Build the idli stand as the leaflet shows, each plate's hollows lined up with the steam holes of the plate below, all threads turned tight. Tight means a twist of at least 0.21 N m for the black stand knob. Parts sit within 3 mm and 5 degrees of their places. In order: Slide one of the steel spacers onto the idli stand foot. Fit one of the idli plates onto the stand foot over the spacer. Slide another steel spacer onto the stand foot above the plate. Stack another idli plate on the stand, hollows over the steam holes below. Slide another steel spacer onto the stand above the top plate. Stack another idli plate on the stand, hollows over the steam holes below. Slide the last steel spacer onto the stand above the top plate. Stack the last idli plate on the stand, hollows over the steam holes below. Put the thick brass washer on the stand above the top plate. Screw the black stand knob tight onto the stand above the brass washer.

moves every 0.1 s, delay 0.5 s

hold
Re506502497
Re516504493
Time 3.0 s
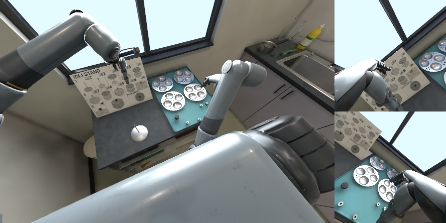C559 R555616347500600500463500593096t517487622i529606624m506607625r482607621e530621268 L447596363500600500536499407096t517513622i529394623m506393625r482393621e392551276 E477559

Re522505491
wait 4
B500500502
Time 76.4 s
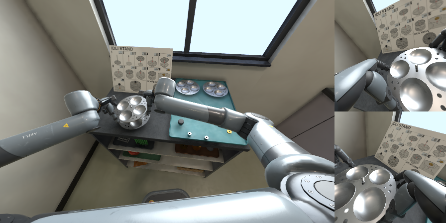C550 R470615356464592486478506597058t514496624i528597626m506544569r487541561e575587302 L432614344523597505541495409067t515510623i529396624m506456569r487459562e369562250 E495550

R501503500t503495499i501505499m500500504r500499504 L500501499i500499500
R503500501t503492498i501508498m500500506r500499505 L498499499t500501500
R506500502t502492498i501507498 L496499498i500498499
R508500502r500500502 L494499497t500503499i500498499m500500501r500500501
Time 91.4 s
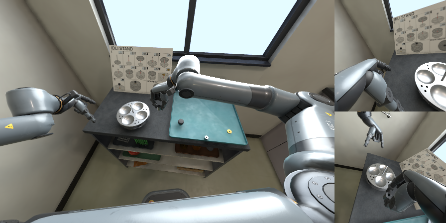C550 R486596341494599486421504561004t517532623i525560624m506544567r487541559e595562300 L409601337528595512547497412071t517513622i529395624m506457575r487460567e377516232 E495550

R469504513501504500500
R480505508501503501500
R491504505
hold
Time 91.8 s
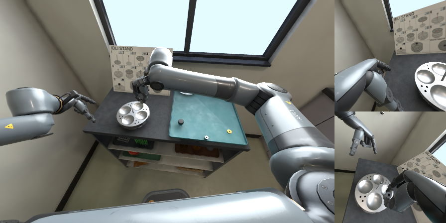C550 R465594349494599486426505567004t517532623i525560624m506544567r487541559e574563312 L409601337528595512547497412071t517513622i529395624m506457575r487460567e377516232 E495550

hold
hold
hold
R498502493
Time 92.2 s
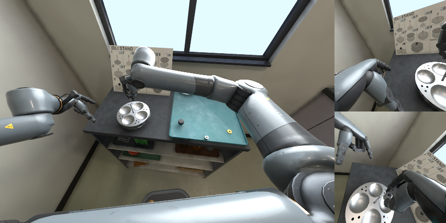C550 R454596354494599486429506570004t517532623i525560624m506544567r487541559e560562316 L409601337528595512547497412071t517513622i529395624m506457575r487460567e378516232 E495550

R496505488501500500500
R496506490
R498505495
R499505498
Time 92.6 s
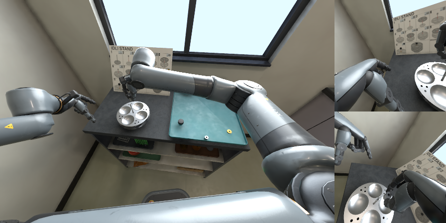C550 R453596355493599487430505571004t517532623i525560624m506544567r487541559e559563316 L409601337528595512547497412071t517513622i529395624m506457575r487460567e377516232 E495550

R500505500e501499500
R500506500
R501506500
R500505499
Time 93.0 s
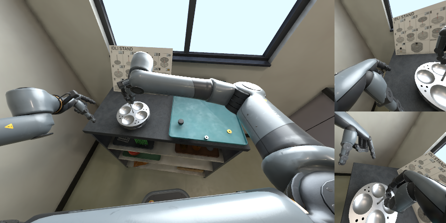C550 R452598351494599487430504571004t517532623i525560624m506544567r487541559e559564315 L409601337528595512547497412071t517513622i529395624m506457575r487460567e377516232 E495550

hold
hold
hold
R501506500
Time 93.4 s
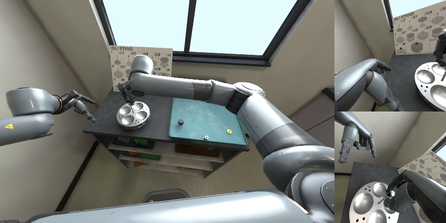C550 R452601351494599487430504571004t517532623i525560624m506544567r487541559e559564315 L409601337528595512546497412071t517513622i529395624m506457575r487460567e377516232 E495550

R501514500
R500523500
R500527500
R500526500
R500520500
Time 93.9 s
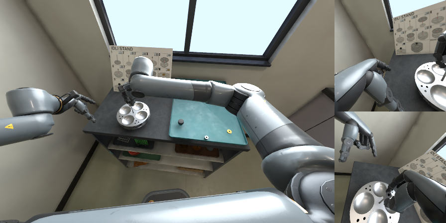C550 R452602351494599487430504571004t517532623i525560624m506544567r487541559e559565315 L409601337528595512547497412071t517513622i529395624m506457575r487460567e377516232 E495550

R500514500
R500509500i500497499
R500504500t500501500i500499500
Rt500499500i500501500
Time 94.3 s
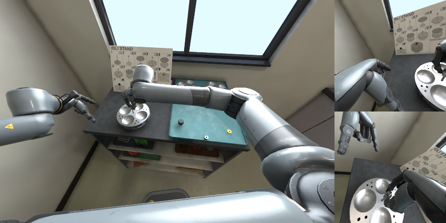C550 R452610351494599487430505571004t517532623i525561624m506544567r487541559e560569314 L409601337528595512547497412071t517513622i529395624m506457575r487460567e377516232 E495550

Rt500498500i500501500
Rt500498500i500502500
Rt500497500i500503500
Rt500497500m500500502r500500502
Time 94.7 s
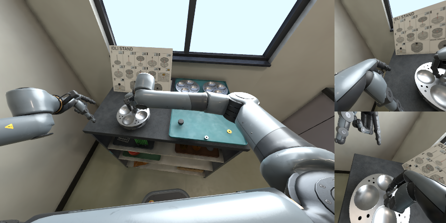C550 R452617351494599487430504571004t517532623i525561624m506544567r487541559e559572313 L409601337528595512547497412071t517513622i529395624m506457575r487460567e377516232 E495550

Rt500497500i500502500m500500504r500499504
Ri500502500m500500505r500499505
Rm500500505r500499505
hold
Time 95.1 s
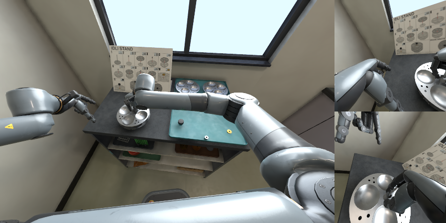C550 R452617351493599487430504571007t517530623i525562624m506544567r487541559e559573313 L409601337528595512547497412071t517513622i529395624m506457575r487460567e377516232 E495550

hold
R502493503t500496500i500503500m500500501
R505485507t500491500i501509500
R510478514t500486500i501514500
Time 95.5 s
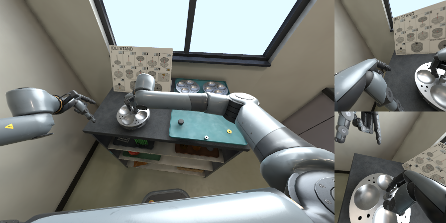C550 R452617351493599487430504571011t517527623i525565625m506544571r487540563e559573313 L409601337528595512547497412071t517513622i529395624m506457575r487460567e377516232 E495550

R516477519500501500500t500498500i500502500r500500501
R529484522500506500500t500497500i500502500e520488500
R541495521500511499500t500494500i501506500
R548502519501514498500t500492500
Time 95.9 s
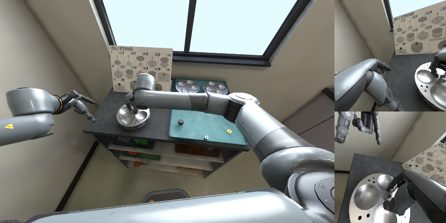C550 R452617351494599487430504571012t517526623i525566625m506544574r487540566e560572313 L409601337528595512547497412071t517513622i529395624m506457575r487460567e377516232 E495550

R550505518501515498500
R550505518501515499500
R549505519500515499500
R549506519500515498500e527496488
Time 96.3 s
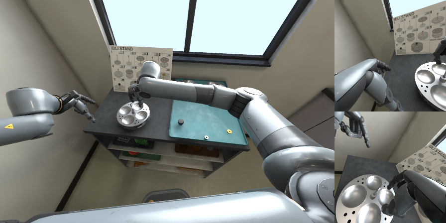C550 R460608359493599488432504573025t517518624i526575625m506544575r487540567e565567314 L409601337529595512547497412071t517513622i529395624m506457575r487460567e378516232 E495550

R549506518501515498500
R549505518501514498500
R549505519500514498500
R549505519500515498500
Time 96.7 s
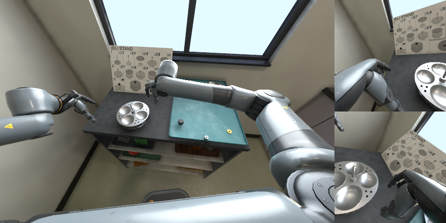C550 R481609367492599491450504586037t517510624i527583625m506544575r487540567e578568309 L409600337528595512546497411071t517513622i529395624m506457575r487460567e377515232 E495550

R549506518501515498500
R549505518501515498500e516495489
R549505518501515498500e514494490
R549505519501515498500e511497491
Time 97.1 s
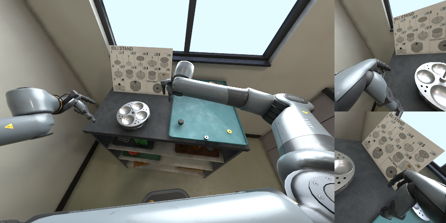C550 R502612374493600493470505595037t517510624i527583625m506544575r487540567e589567303 L409601337528595512546497412071t517513622i529395624m506457575r487460567e377515232 E495550

R549506519501514498500e509499492
R549505519501514499500e508498493
R549505519501515499500e506498495
R549505518501515498500e503499498
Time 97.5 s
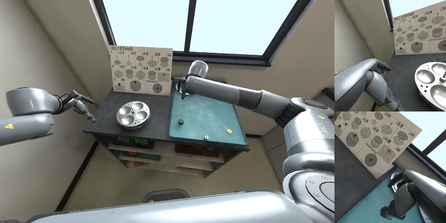C550 R523614382494600495492505600037t517510624i527583625m506544575r487540567e596566298 L409601337528595512547497412071t517513622i529395624m506457575r487460567e377515232 E495550

R549506518501515498500e502500498
R549505518501515498500
R549505518501515498500
R549505519501514498500
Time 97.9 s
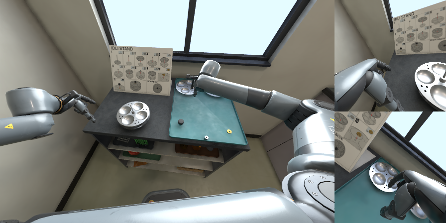C550 R545617390495600497514503599037t517510624i527583625m506544575r487540567e601565294 L409601337528595512546497411071t517513622i529395624m506457575r487460567e377516232 E495550

R548505519501514498500
R545504518501514498500
R541504516502513498500
R531503512502510499500e492500508
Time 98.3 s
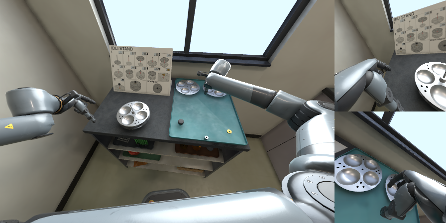C550 R564619397497600499533502594037t517510624i527583625m506544575r487540567e602565293 L409601337528595512546497412071t517513622i529395624m506457575r487460567e377516232 E495550

R521502508501506499500e494498506
R510500504500503499500
hold
hold
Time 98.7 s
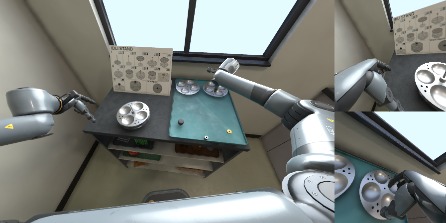C550 R587621405499600500555501584037t517510624i527583625m506544575r487540567e599566296 L409601337528595512547497412071t517513622i529395624m506457575r487460567e377516232 E495550

hold
hold
R500508501
R500515502
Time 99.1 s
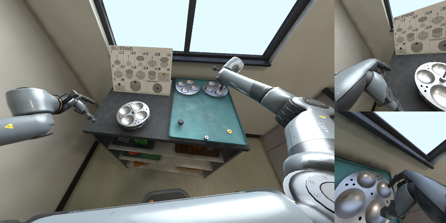C550 R597623408500600501563499578037t517510624i527583625m506544575r487540567e596566298 L409601337528595512547497412071t517513622i529395624m506457575r487460567e377515232 E495550

R500519502500499500500
R500518501
R500516500
R500513499
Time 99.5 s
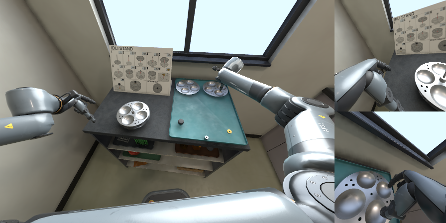C550 R597622409501600501563499577037t517510624i527583625m506544575r487540567e596566299 L409601337528595512547497412071t517513622i529395624m506457575r487460567e377515232 E495550

R499507495
R496504488
R494504480
R492504474
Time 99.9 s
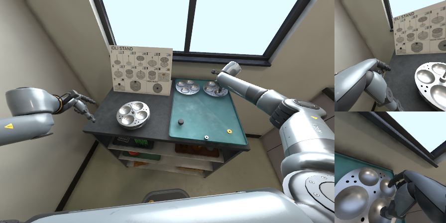C550 R598629409501600501563499578037t517510624i527583625m506544575r487540567e594569299 L409601337528595512547497412071t517513622i529395624m506457575r487460567e377515232 E495550

R490504470t499496500
R489504468t498495500e521494480
R489503468
R489503468t498495500
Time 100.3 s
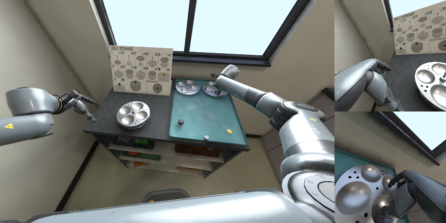C550 R597632407501600501563499578035t517511623i527583625m506544575r487540567e595570298 L409601337528595512547497412071t517513622i529395624m506457575r487460567e378515232 E495550

R488504468t498495500
R488504468i500499501
R489504467t498494500
R489505467
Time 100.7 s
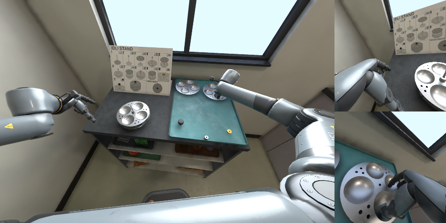C550 R593632398501600502563498578035t518512623i527584625m506544575r487540567e604569290 L409601337528595512546497411071t517513622i529395624m506457575r487460567e377515232 E495550

R489505467t498493500
R489505467e510490485
R489505468t498492500
R490505470t498491500
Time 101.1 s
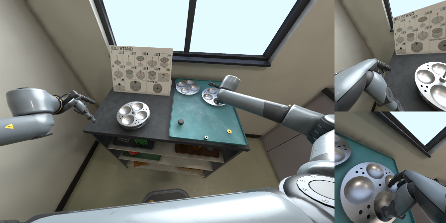C550 R587632383501600502563498578035t517512623i527584625m506544575r487540567e610566282 L409601337528595512546497412071t517513622i529395624m506457575r487460567e377516232 E495550

R492504477t499497500i500500499
R494505483t500504500i500496499m500500499r500500499
R497505490t501506500i500495500m500500497r500500497
Rt500506500i499493500
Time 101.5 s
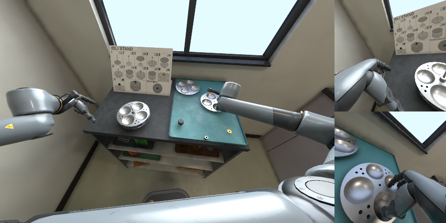C550 R583632372501600502563498578035t517512623i527584626m506544575r487540567e615563275 L409601337528595512546497412071t517513622i529395624m506457575r487460567e377516232 E495550

Rt500505500m500500497r500500497
Rt500503500i500494500m500500497r500500497
R500504497t499500500i500496500m500500497 L502500501
R500498497r500501499 L508499505500501500500
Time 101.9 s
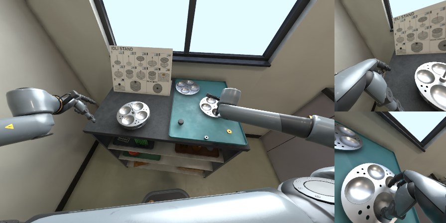C550 R579632362500600502563499578036t517511624i527583625m506544575r487540567e617560271 L409601337528595512546497412071t517513622i529395624m506457575r487460567e377516232 E495550

R500490498500499500500t499498500i500497500m500499500 L515499510
R503484501501497501500t500492501i501504501m500500502r500500501 L523497517501502500500
R506483504501494503500t500482500i502516500m500500504r500500503 L529495521501502500500e475581521
R510489506501490505500t501478498i502519499m500500505r500500505 L534495525500502500500e485583534
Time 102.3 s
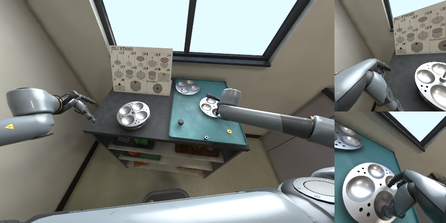C550 R579632361500600501563499578033t517514624i527584625m506544571r487540563e617560271 L409601337528595512547497412071t517513622i529395624m506457575r487460567e377516232 E495550

R514496508501487507500t500482497i501514498m500500504r500500504 L542495528500503500500e500569549
R518500509501485508500i501509498 L547496528500504500500
R518500510502484508500 L548495526501504500500
R518501509502484508500t500498500 L548497522501503500500
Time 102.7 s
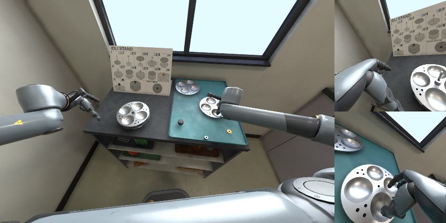C550 R579629360500600501562499579033t517513624i527581625m506544569r487541562e618557269 L414601340528595512545497411071t517513622i529395624m506457575r487460567e371529235 E495550

R517500509502485509500 L549497519501503500500
R517500509502485509500 L550498515500503500500
R517501509502485508500 L551499511500503500500
R516500509502487507500 L553501508501504499500e529510535
